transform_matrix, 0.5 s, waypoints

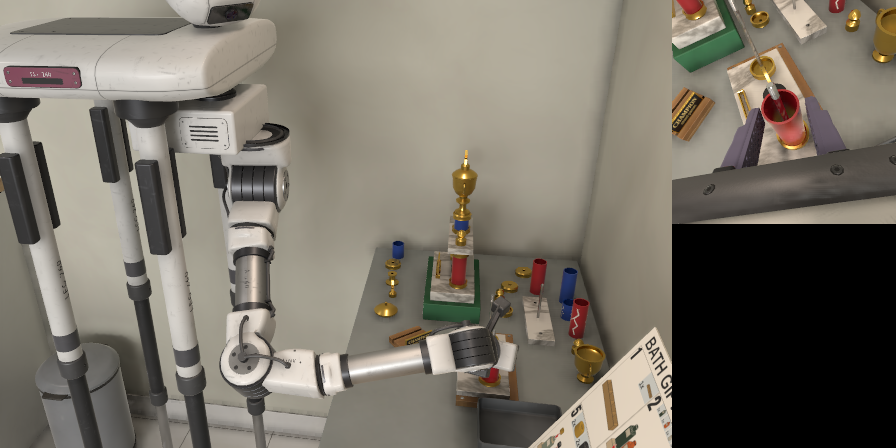R 705 -75 99, 20 78 -59, 97 -25 0, 42. Base. Camera 625 -1096 856, -19 88 -44, 98 20 -3
matrix: 0.145 0.968 0.205 0.705 0.568 -0.251 0.784 -0.075 0.810 0.002 -0.586 0.099; gripper: 0.042
base: 0.000 0.000 0.000

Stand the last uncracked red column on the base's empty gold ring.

matrix: 0.144 0.971 0.190 0.710 0.587 -0.239 0.774 -0.061 0.797 0.000 -0.604 0.162
